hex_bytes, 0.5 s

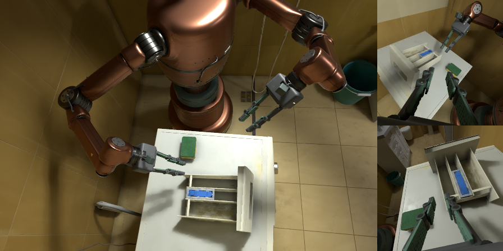R -141 957 235, 74 67 -8, -10 -1 -99, 27. L 118 800 348, -67 65 -36, -44 4 90, 34. Camera 1954, -10 91 39, 99 11 0

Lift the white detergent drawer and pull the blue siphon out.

809855886821794811CDD9BF7A0C186ED5CC89BC05
